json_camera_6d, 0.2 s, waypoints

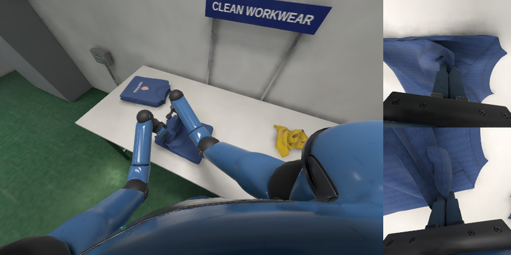R -74 -78 907, 3 36 93, -89 -41 19, 7. L -150 60 816, 31 48 82, -70 -47 54, 6. Base. Head -15 56. Camera 1615, 0 -56 -83
{"right": {"position": [-0.074, -0.078, 0.907], "rotation": [-0.449, 0.836, -0.316, -0.893, -0.409, 0.185], "gripper": 0.007}, "left": {"position": [-0.150, 0.060, 0.816], "rotation": [-0.643, 0.742, -0.191, -0.701, -0.468, 0.539], "gripper": 0.006}, "base": [0.000, 0.000, 0.000], "head": [-0.261, 0.978]}

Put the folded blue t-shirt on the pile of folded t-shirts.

{"right": {"position": [-0.093, -0.077, 0.928], "rotation": [-0.445, 0.838, -0.316, -0.894, -0.399, 0.202], "gripper": 0.007}, "left": {"position": [-0.170, 0.062, 0.836], "rotation": [-0.639, 0.740, -0.209, -0.692, -0.435, 0.575], "gripper": 0.007}, "base": [0.000, 0.000, 0.000], "head": [-0.259, 0.977]}
